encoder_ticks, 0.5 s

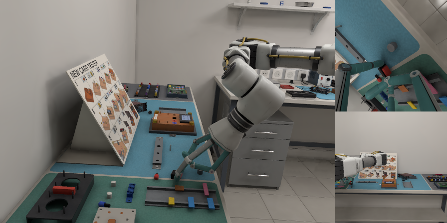R joints 92 28 -94 118 -129 90 157, 542 -16 8, 56 -4 -83, -33 90 -27, 51, tips 0 -27 200, -36 -21 140, -23 14 199. Torso joints 292. Base. Camera 486 633 398, 16 -94 -31, -98 -19 6
3094,2364,981,3388,581,3072,3829,51,0,-27,200,-36,-21,140,-23,14,199,292,0,0,2048

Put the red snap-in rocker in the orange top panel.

3094,2364,981,3388,581,3072,3829,44,0,-21,200,-36,-21,139,-18,11,200,292,0,0,2048
